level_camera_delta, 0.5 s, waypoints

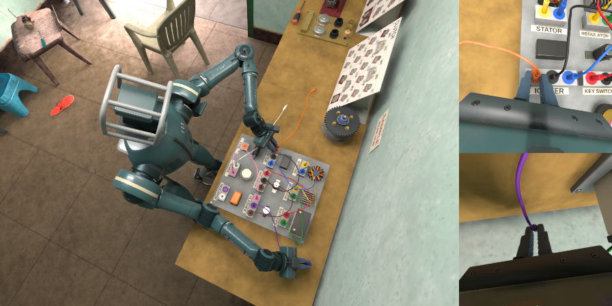R 201 1168 -26, 82 57 -7, 10 -1 100, 10. L 108 1183 479, 50 80 -33, -56 1 -83, 17. Base. Camera 1231, -8 93 36, 100 9 0

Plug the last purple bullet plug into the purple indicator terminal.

R484375517480479511491 L481459514525518506500 B500500500
